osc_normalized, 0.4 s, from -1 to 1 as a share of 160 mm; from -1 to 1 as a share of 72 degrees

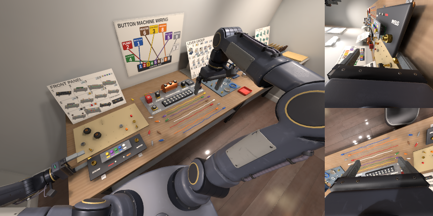R 381 -366 355, 0 0 -100, 0 100 0, 110. L 351 324 71, 36 -91 -21, -8 20 -98, 110. Base. Camera 46 -24 704, 62 -20 -75, -31 -95 0

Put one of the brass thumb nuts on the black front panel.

[0.001, 0.004, 0.001, 0.000, 0.000, 0.000, -1.00, -0.037, 0.090, 0.045, 0.065, 0.023, 0.000, -0.27, 0.000, 0.000, 0.000]
